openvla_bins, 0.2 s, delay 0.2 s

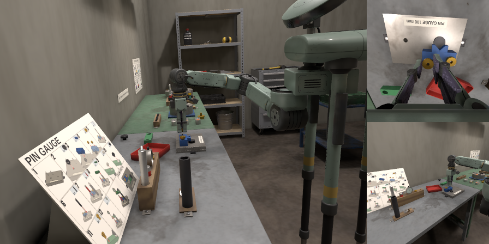R -7 27 1330, 6 97 25, 7 24 -97, 24. Base. Camera 446, -7 -97 -25

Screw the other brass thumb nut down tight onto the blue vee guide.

128 134 129 128 128 128 30 128 128 128
